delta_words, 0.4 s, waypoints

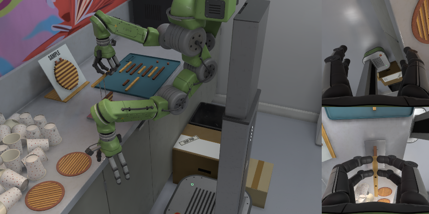R -271 754 1406, 0 100 0, 91 0 -41, 6, tips 18 -12 130, 18 11 130, -18 11 131, -18 -12 131. L -207 898 929, 0 100 0, -60 0 80, 126, tips 18 74 147, 18 -74 147, -18 -74 147, -18 74 147. Base. Camera 940, -2 56 83, 100 3 0

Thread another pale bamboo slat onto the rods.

R right 1 down 10 tipaway 0 close 6t500509494i500483489m500483488r500519488 L right 1 up 1 away 1 tipaway 0 B500500500
